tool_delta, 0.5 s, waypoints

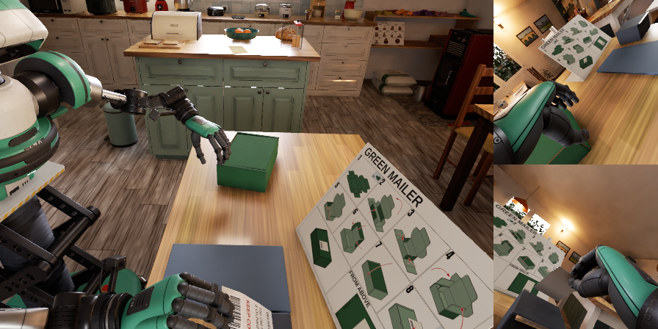R -24 430 279, 89 46 0, 46 -89 0, 0, tips 15 43 124, 21 54 125, 4 54 125, -13 51 121, -27 52 109. L -93 480 800, 24 95 -21, -80 31 51, 55, tips 15 -12 125, 21 -82 126, 4 -82 125, -13 -83 122, -28 -85 109. Base. Camera 1400, 1 52 85, 100 -3 0

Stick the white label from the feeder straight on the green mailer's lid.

R500501500t501509497i500495498m500497498r500499500l500500500 L500500500500500500501t500500500i500500500m500500500r500500500l500500500 B500502501
